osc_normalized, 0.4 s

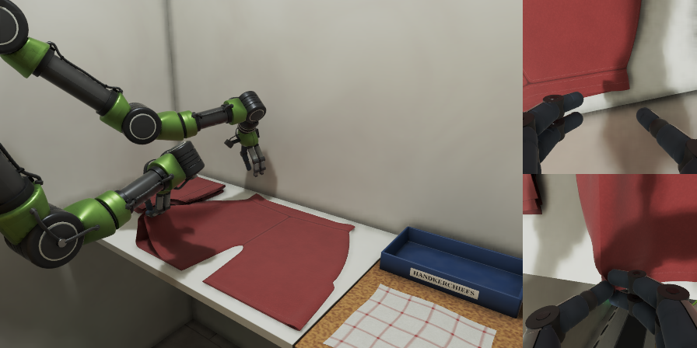R 364 214 114, -25 34 -91, 53 -73 -42, 0, tips 0 -5 141, 12 7 144, -12 5 144. L 705 439 123, 16 -3 -99, -24 97 -6, 55, tips 0 36 146, 12 -35 147, -12 -35 147. Base. Camera 407 -853 588, 23 91 -34, 97 -25 -1

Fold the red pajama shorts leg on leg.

[-0.003, 0.000, -0.003, 0.000, 0.000, 0.000, 1.00, 0.000, 0.000, 0.000, 0.000, 0.000, 0.000, 0.000, 0.000, 0.000, 0.000, 0.003, -0.162, 0.000, 0.000, 0.000, 0.13, 0.000, 0.000, 0.000, 0.000, 0.000, 0.000, 0.000, 0.000, 0.000, 0.000, 0.000, 0.000]
